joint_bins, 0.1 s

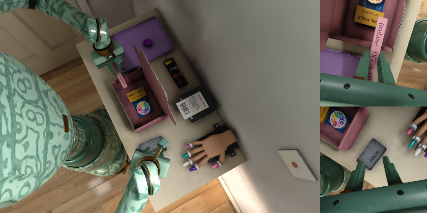R joints 29 37 -39 117 85 -109 26, 407 -153 164, 16 29 -94, 86 -51 -1, 37. L joints 14 47 -36 125 83 -101 7, 326 196 121, 7 -28 -96, -96 -27 1, 17. Torso joints 413. Base. Camera 430 -154 897, 4 21 -98, 98 -22 0

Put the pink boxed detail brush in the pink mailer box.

128 128 128 128 128 128 128 86 136 114 119 122 124 120 137 32 128 128 128 128
